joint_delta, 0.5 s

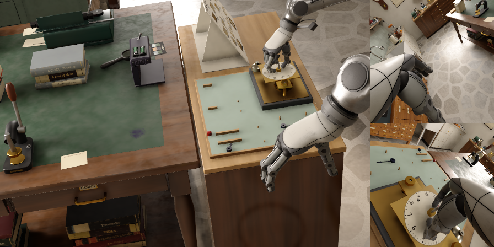R joints -7 83 -5 88 105 -49 -40, 479 -669 87, -2 -1 -100, 90 44 -3, 15, tips 16 29 122, 18 73 123, 7 47 80, -11 43 71. L joints 73 66 -42 121 70 -96 65, 633 237 435, 0 0 -100, -100 0 0, 104, tips 9 10 133, 25 -112 135, 6 -113 135, -11 -113 131. Torso joints 735. Base. Camera 829 1005 1172, 1 -80 -60, -99 9 -13

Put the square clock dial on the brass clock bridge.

R489539513531516504536485t501515496i502486495m500500497r500500497 L499501501501500501500500 B500500500
